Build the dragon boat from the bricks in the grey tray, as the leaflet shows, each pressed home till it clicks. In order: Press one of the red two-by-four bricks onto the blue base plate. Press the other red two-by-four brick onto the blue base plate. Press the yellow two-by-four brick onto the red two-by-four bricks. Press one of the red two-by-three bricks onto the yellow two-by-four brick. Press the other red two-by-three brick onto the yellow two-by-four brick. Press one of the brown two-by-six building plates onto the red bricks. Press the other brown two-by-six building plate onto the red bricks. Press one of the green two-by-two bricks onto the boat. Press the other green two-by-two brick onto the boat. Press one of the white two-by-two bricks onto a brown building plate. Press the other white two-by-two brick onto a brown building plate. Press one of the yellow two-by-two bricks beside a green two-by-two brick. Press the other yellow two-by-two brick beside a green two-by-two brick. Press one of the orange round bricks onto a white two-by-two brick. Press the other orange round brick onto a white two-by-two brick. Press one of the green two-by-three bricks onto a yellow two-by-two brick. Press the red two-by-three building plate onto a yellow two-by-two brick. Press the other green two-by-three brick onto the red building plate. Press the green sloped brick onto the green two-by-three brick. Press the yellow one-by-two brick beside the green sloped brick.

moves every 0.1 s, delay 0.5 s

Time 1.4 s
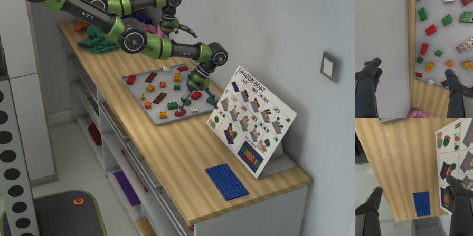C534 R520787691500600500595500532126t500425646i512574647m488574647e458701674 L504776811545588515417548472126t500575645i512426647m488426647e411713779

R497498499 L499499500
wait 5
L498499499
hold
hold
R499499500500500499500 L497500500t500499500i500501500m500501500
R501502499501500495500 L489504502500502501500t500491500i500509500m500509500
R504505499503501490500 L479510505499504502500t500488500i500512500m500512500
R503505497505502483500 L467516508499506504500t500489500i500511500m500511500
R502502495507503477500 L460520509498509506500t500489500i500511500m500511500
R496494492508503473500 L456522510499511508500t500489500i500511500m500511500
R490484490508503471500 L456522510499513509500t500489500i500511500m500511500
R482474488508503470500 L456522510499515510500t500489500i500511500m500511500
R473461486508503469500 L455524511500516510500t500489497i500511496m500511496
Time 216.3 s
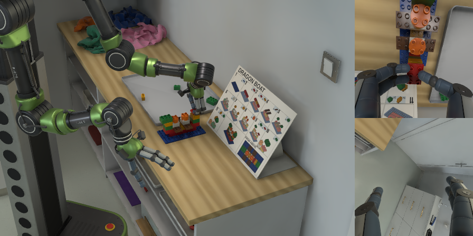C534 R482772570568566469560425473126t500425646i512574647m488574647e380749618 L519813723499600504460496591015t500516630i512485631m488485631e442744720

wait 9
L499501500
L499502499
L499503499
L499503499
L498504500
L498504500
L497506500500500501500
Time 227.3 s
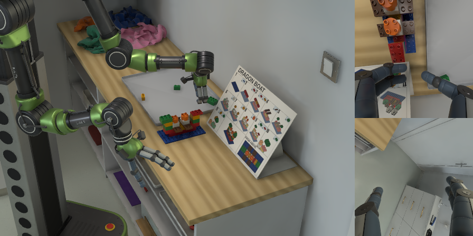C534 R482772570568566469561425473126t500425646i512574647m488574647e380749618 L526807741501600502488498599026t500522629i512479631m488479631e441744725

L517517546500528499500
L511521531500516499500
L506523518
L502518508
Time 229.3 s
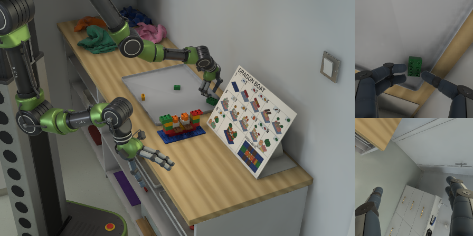C534 R482772570568566469561425473126t500425646i512574647m488574647e380749618 L539828778500600500570500571026t500522629i512479631m488479631e451739740

hold
Lt500495500i500505500m500505500
L499500499
Lt500495500i500505500m500505500
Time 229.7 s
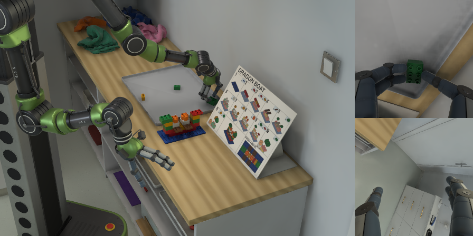C534 R482772570568566469560425473126t500425646i512574647m488574647e380749618 L539832778500600500570500571026t500522629i512479631m488479631e453738741

Lt500495500i500505500m500505500
Lt500495500i500505500m500505500
Lt500499500i500501500m500501500
Lt500498498i500502498m500502498
Lt500495496i500503497m500503497
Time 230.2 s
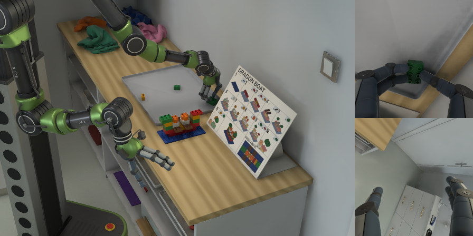C534 R482772570568566469561425473126t500425646i512574647m488574647e380749618 L539832778500600500570500571017t500518629i512483631m488484631e453738740

Lt500494496i500504497m500504497
Lt500496498i500503499m500503499
hold
hold
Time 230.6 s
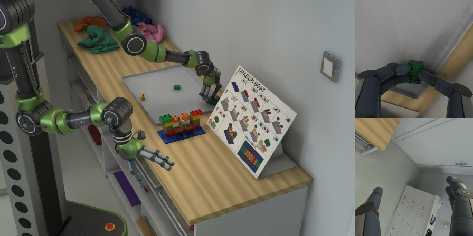C534 R482772570568566469560425473126t500425646i512574647m488574647e380749618 L539832778500600500570500571014t500517630i512485632m488485632e453738740

hold
R499499500
R499494500e501495499 L499494500e501494500
R499486500e501486499 L499485500e501486500
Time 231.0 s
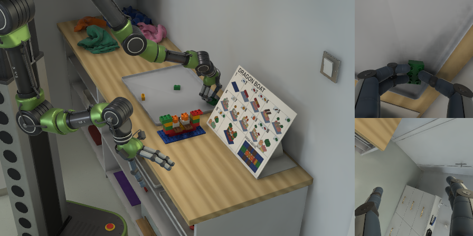C534 R482772570568566469561425473126t500425646i512574647m488574647e380749618 L539832778500600500570500571015t500516629i512485631m488485631e453738740

R499477500e501478499 L499476500e500478500
R499471500e502473499 L498470500e499474500
R498470499e502472499 L498469500e500472500
R498474499e501472500 L498473500e502471501
R498484499e500480500 L499482500e503479501
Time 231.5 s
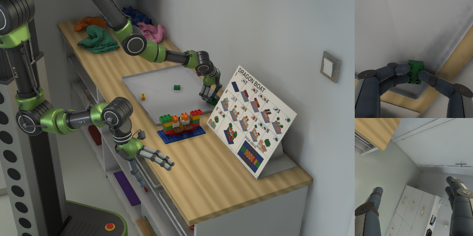C534 R482771570568566469561425473126t500425646i512574647m488574647e380748618 L539831778500600500570500571015t500516629i512485631m488485631e453736740

hold
R499498500
hold
hold
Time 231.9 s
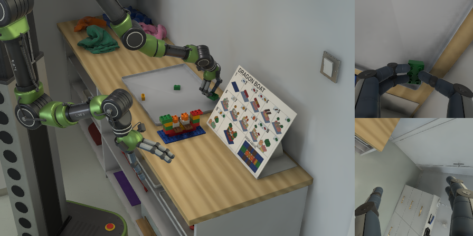C534 R482762570568566469560425473126t500425646i512574647m488574647e380739618 L539822778500600500570500571015t500516629i512485631m488485631e453728740

hold
L495495492500498500500
L492490482500494500500
L487485469500486500500
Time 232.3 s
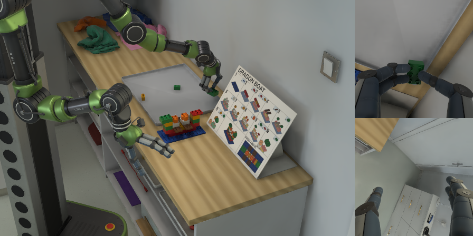C534 R482760570568566469561425473126t500425646i512574647m488574647e380737618 L539819778500600500570500571015t500516629i512485631m488485631e453725741

L484480459500478500500
L479477450500467500500
L477475445500459500500t500495498i500503498m500504498
L477474442500453500500t500495497i500504498
L477474442500450500500m500505498
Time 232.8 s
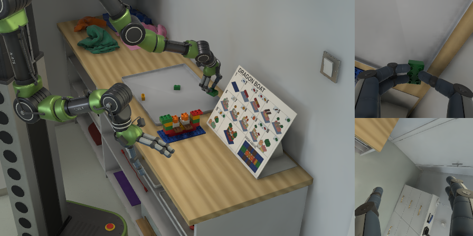C534 R482760570568566469561425473126t500425646i512574647m488574647e380737618 L538818775500600500568500573015t500516629i512485631m488485631e450727738

R499499500 L477474442500450501500
L476474441500451501500
L476475442500457501500
L477477445500465501500
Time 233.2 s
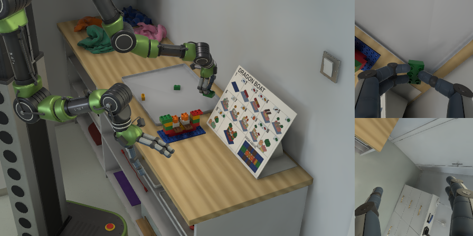C534 R482760570568566469560425473126t500425646i512574647m488574647e380737618 L532811759501600499538500593014t500516629i512485631m488485631e442731730

L480486453499476502500
L484495462499485502500
L489507474
L494514485t500495498m500504498
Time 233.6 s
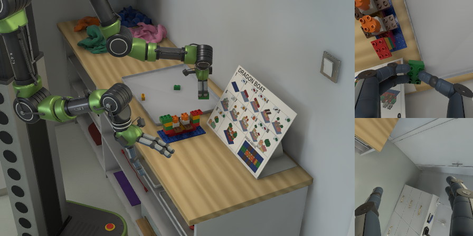C534 R482760570568566469561425473126t500425646i512574647m488574647e380737618 L525803741502600500484500599015t500516629i512485631m488485631e442732724

L497513493t500496498i500503499
hold
hold
hold
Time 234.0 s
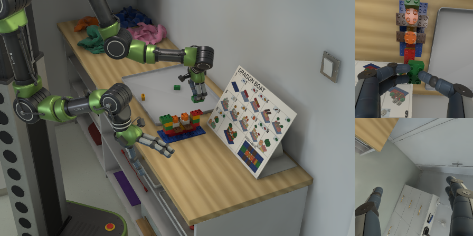C534 R482760570568566469560425473126t500425646i512574647m488574647e380737618 L519799726501600501458500591015t500516629i512485631m488485631e441732721

hold
L500505501
L501510501
L501514501
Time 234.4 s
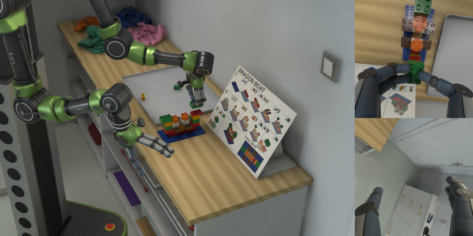C534 R482760570568566469561425473126t500425646i512574647m488574647e380737618 L518803723500600500457500590015t500517629i512485631m488485631e442731720

L501513501
L500510501
hold
L499502500
hold
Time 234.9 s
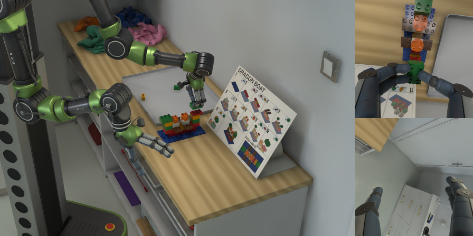C534 R482760570568566469560425473126t500425646i512574647m488574647e380737618 L519805723500600500457500590015t500517629i512485631m488485631e443731720

hold
hold
hold
L500501501500499500500
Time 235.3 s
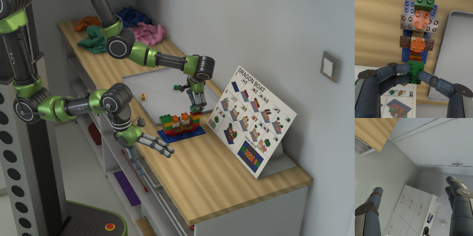C534 R482760570568566469560425473126t500425646i512574647m488574647e380737618 L519808723500600500457500590015t500517629i512485631m488485631e444731720

L500502501
L500503501
L499503500500499500500
L499503500
L498504500
L497509500
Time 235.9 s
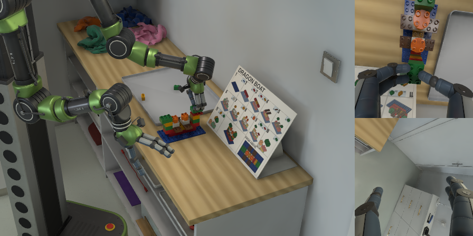C534 R482760570568566469561425473126t500425646i512574647m488574647e380737618 L519808723500600500457500590015t500517629i512485631m488485631e444731720

L495514501500500501500
L494517501t500495498m500504498
L494518501i500504498m500505498
L493517500499500502500t500494498m500505498
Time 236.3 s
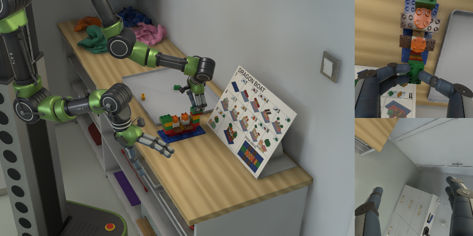C534 R482760570568566469560425473126t500425646i512574647m488574647e380737618 L519810723500600500456500590015t500517629i512485631m488485631e445730720

L492516500
hold
hold
L495506500499500500500t500497500i500503500m500503500
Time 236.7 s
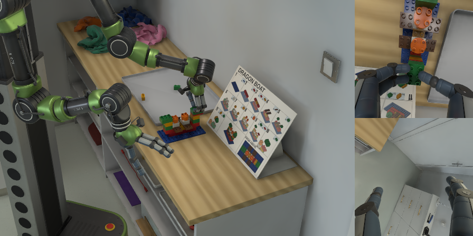C534 R481759570568566469560425473126t500425646i512574647m488574647e380737618 L519811723500600501455500589015t500516628i512485630m488484630e446730720

L498498500t500500501i500501500m500501500
L499495500500500499500t500502500i500499500m500499500
L500493500t500503500i500497500m500497500
L499490500500500499500
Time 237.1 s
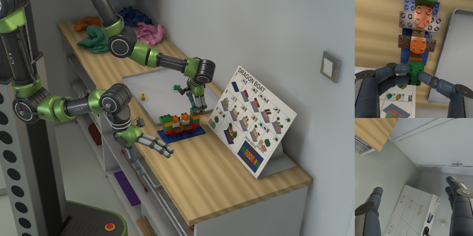C534 R481760570568566469560425473126t500425646i512574647m488574647e380737618 L519812724500600500455500589015t500516626i512484629m488484629e446729720

L498487500t500502501i500497501m500497501
L498482502t500502502i500497501m500498501
L498478505500499500500t500502502m500498501
L496477515t500502502
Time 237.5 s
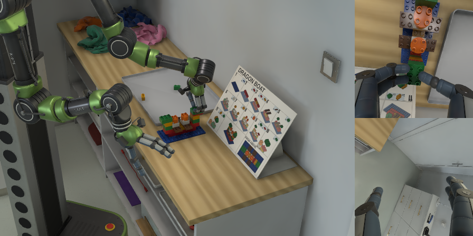C534 R482760570568566469561425473126t500425646i512574647m488574647e380737618 L519811723500600500456500590018t500518627i512483629m488483629e445730720

L493482528
L488491548500503500500
L484501565500507500500t500501500
L481507578500512500500
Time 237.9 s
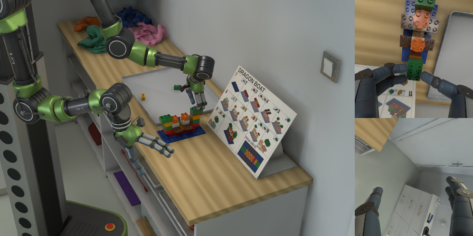C534 R482759570568566469560425473126t500425646i512574647m488574647e380737618 L519807724500600500455500590023t500520628i512480630m488480630e444731720

L479511584500516500500
L479513587501521500500
L479514588501524500500
L479514588502525500500
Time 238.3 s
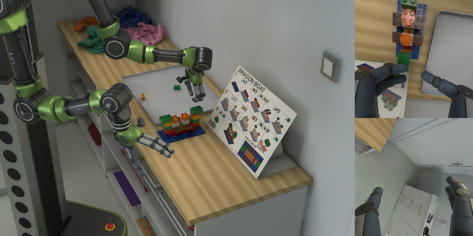C534 R482760570568566469561425473126t500425646i512574647m488574647e380737618 L516802736500600500457500590025t500522629i512480630m488479630e438733724

L478514588502524499500
L478514587501522499500
L479515584501519499500
L482517574501514499500
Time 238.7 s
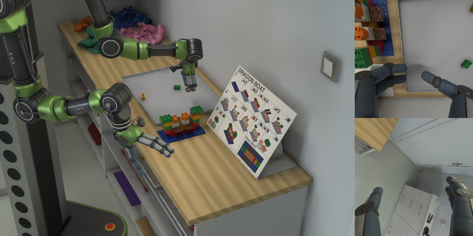C534 R482759570568566469560425473126t500425646i512574647m488574647e380737618 L510806764500600499477501597026t500522629i512480630m488479630e431735730

L485521559502509499500
L490524539
L494524521
L498518509
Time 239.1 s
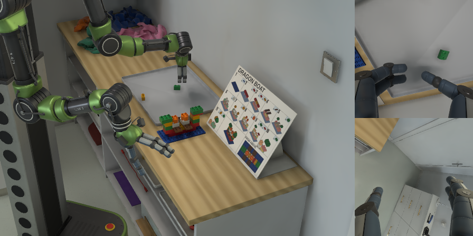C534 R482759570568566469560425473126t500425646i512574647m488574647e380737618 L503811791500600498501502600026t500522629i512480630m488479630e429735735

hold
hold
hold
hold
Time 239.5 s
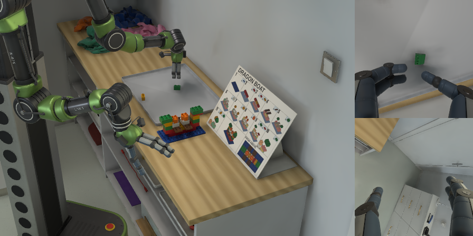C534 R482759570568566469561425473126t500425646i512574647m488574647e380737618 L499818807500600499509501600026t500522629i512480630m488479630e432733742

hold
hold
L499499499
hold
L499499499
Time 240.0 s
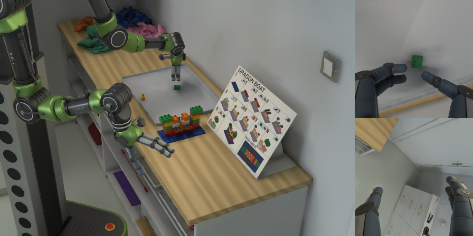C534 R482759570568566469561425473126t500425646i512574647m488574647e380737618 L499821808500600500509500600026t500522629i512480630m488479630e433733743

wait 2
L499505499t500495500i500504500m500505500
L499511499
L500519499t500495500i500504500m500505500
L500525500500499500500t500499499i500501500m500501499
L500526500t500497498i500502499m500502499
L500522500t500499500i500500501m500501500
L499514499t500497500i500502500m500502500
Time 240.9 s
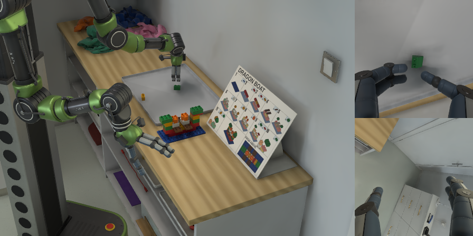C534 R482759570568566469560425473126t500425646i512574647m488574647e380737618 L499821808500600500509500600022t500520629i512481630m488481631e433733743

Lt500496499i500503499m500503499
Lt500501501i500500501m500499501
Lt500502501i500500501m500499501
hold
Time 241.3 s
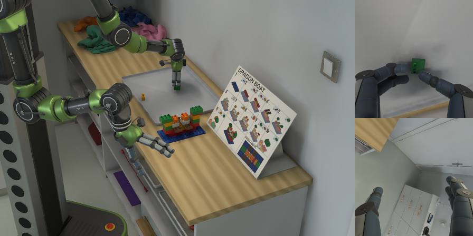C534 R482759570568566469561425473126t500425646i512574647m488574647e380737618 L500830808500600500508500600015t500516628i512484630m488485630e438730746

hold
Lt500495500i500505500m500505500
L499498500t500495500
Lt500495500i500505500m500505500
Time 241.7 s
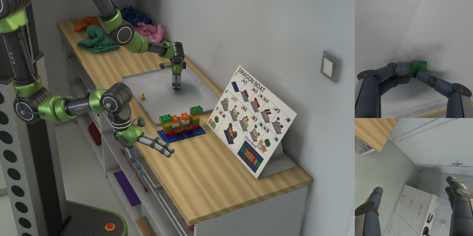C534 R482759570568566469560425473126t500425646i512574647m488574647e380737618 L500832807500600500508500600014t500516629i512485631m488485630e439730747

Lt500495500i500506500m500505500
Lt500495500i500505500m500505500
Lt500495500i500505500m500505500
Lt500499499i500501499m500501499
Lt500497497i500503497m500503497
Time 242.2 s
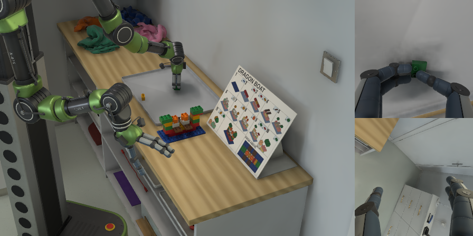C534 R482760570568566469561425473126t500425646i512574647m488574647e380737618 L500832807500600500508500600006t500512629i512489631m488489631e439730747

Lt500495495i500504496m500504496
Lt500496497i500502498m500503498
hold
hold
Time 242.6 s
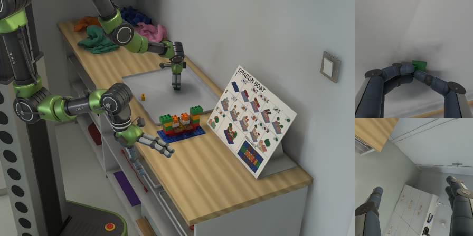C534 R482759570568566469560425473126t500425646i512574647m488574647e380737618 L500832807500600500508500600000t500509630i512493632m488492632e439730747

L499487499
L500475497500501500500
L502462487500504500500
L504456474500508500500
L508457453500515500500i500503499
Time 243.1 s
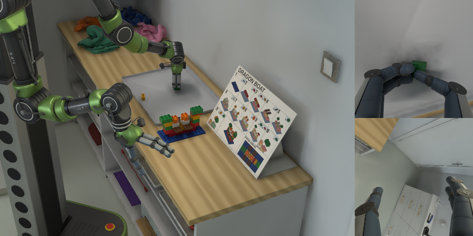C534 R482759570568566469561425473126t500425646i512574647m488574647e380737618 L500832807500600500508500600000t500509629i512493631m488492631e439730747

L513460435500521500500t500495497m500504498
L516465421500527500500i500503498
L518467414499531500500
L519469411499533500500
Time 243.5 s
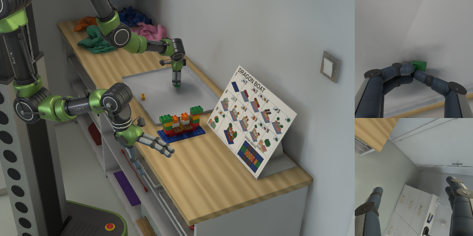C534 R482759570568566469561425473126t500425646i512574647m488574647e380737618 L500826807500600500509500600000t500509629i512493631m488492631e435732744

L519469411499534500500
L519470411499535500500
L519470411499535500500
L519471412499533500500
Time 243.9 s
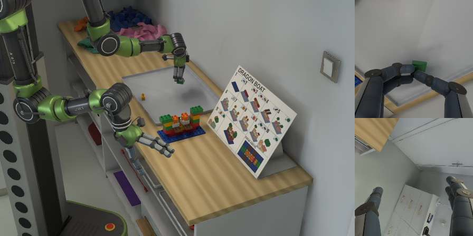C534 R482760570568566469561425473126t500425646i512574647m488574647e380737618 L505812786500600501533499594000t500509629i512493631m488492631e422736731

L518473416499531500500
L515481427499526500500
L512491441499520500500
L508504460499513500500
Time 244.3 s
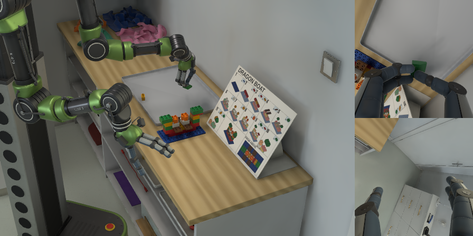C534 R482760570568566469560425473126t500425646i512574647m488574647e380737618 L512802758500600501565499576000t500509629i512493630m488492631e415737726

L504514477499508500500
L501514489t500496498i500502500m500503499
L500509496
Lm500503498
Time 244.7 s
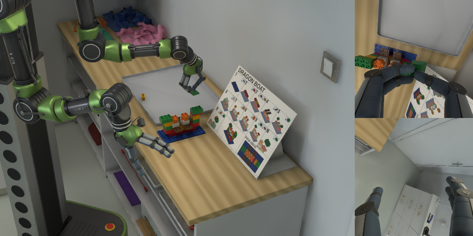C534 R482760570568566469561425473126t500425646i512574647m488574647e380737618 L517794732500600501586499551000t500509629i512493630m488492631e416737725

Li500502499
hold
hold
L501505501498499502500
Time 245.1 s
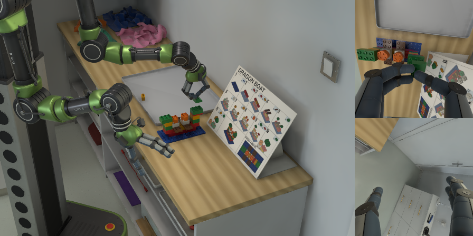C534 R482760570568566469561425473126t500425646i512574647m488574647e380737618 L519797724500600501590500543000t500509629i512492631m488492631e417737725

L503510502497499504500
L503513502497499505500
L502513501
L500510500
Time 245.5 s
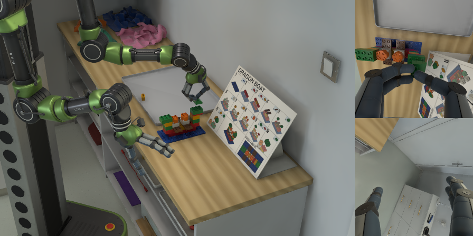C534 R482760570568566469560425473126t500425646i512574647m488574647e380737618 L519798724500600500591500542000t500509629i512493631m488492631e417737725

L499505500500500500500
hold
hold
L499500500
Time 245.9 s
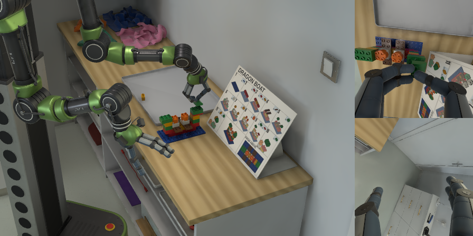C534 R482760570568566469560425473126t500425646i512574647m488574647e380737618 L520801724496600498590505543000t500509629i512493631m488492631e421736725

hold
hold
hold
L499501501
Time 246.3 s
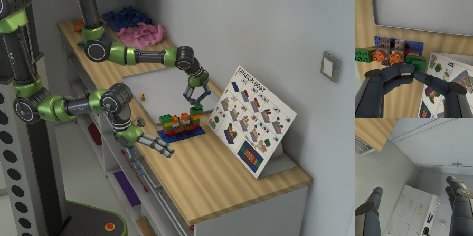C534 R482760570568566469560425473126t500425646i512574647m488574647e380737618 L520803724495600497590505543000t500509629i512493631m488492631e421736725

L499502502500501500500
L499503502
L500503501
L499503501
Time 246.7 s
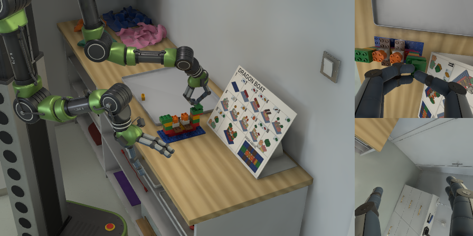C534 R482760570568566469561425473126t500425646i512574647m488574647e380737618 L520803724495600497590505543000t500509629i512493631m488492631e421736725

L498505500
L495510500500500501500
L492516500
L491519500500500502500t500496497i500504498m500504498
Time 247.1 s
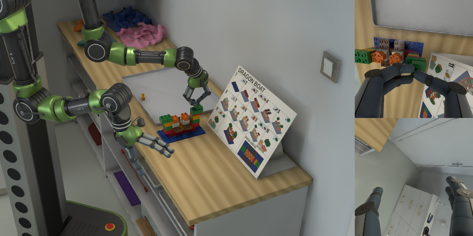C534 R482760570568566469560425473126t500425646i512574647m488574647e380737618 L520804724495600498590505542000t500509629i512492631m488492631e421736725

L490520500i500505497m500506497
L490520500t500496499m500505498
hold
hold
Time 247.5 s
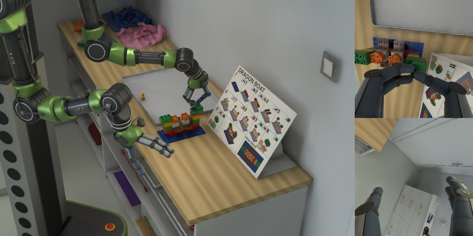C534 R482760570568566469560425473126t500425646i512574647m488574647e380737618 L520806724495600498590505542000t500508629i512492631m488491631e421736725

hold
L490521501499500504500
L490524501
L489525501
